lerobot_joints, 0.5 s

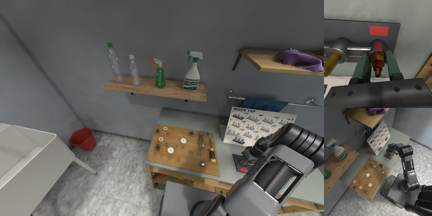R joints 39 48 98 1 34 126, 430 -300 72, 1 0 -100, -25 97 0, 34. Torso joints 554. Base. Camera 21 184 808, 72 16 -68, 21 -98 0
{"j1.pos": 39.2, "j2.pos": 48.4, "j3.pos": 97.7, "j4.pos": 0.7, "j5.pos": 33.7, "j6.pos": 126.0, "grip.pos": 36, "t1.pos": 554.1, "forward.pos": 0.0, "left.pos": 0.0, "turn_left.pos": 0.0}

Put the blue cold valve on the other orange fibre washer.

{"j1.pos": 37.2, "j2.pos": 40.3, "j3.pos": 101.3, "j4.pos": 0.6, "j5.pos": 38.2, "j6.pos": 120.3, "grip.pos": 36, "t1.pos": 554.1, "forward.pos": 0.0, "left.pos": 0.0, "turn_left.pos": 0.0}
